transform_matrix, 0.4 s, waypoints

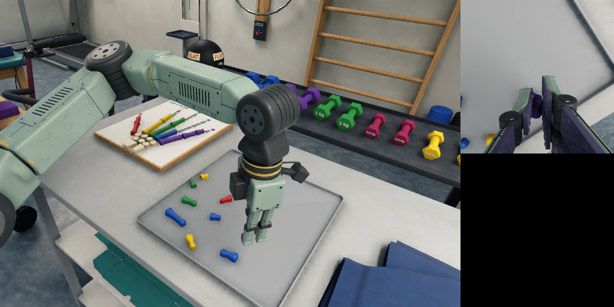R 554 -306 86, 0 -1 -100, -61 -79 0, 9. Base. Camera 212 -480 511, 68 47 -55, 59 -80 5
matrix: 0.794 -0.608 0.002 0.554 -0.608 -0.794 -0.006 -0.306 0.005 0.004 -1.000 0.086; gripper: 0.009
base: 0.000 0.000 0.000

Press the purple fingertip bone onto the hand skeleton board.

matrix: 0.874 -0.485 0.004 0.649 -0.485 -0.874 -0.001 -0.199 0.004 -0.001 -1.000 0.087; gripper: 0.000
